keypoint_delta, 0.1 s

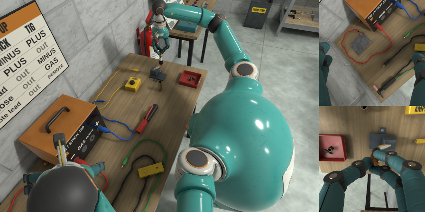R -12 624 902, 1 100 0, -95 1 32, 0, tips 0 -7 145, 12 11 147, -12 1 144. L -222 417 149, -45 80 41, 88 31 36, 126, tips 0 75 145, 12 -74 147, -12 -74 147. Base. Camera 840, -3 78 63, 100 3 0

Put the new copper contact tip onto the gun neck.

R501513523498500503498500503t500510495i500484493m500496498 L500500500 B500500500
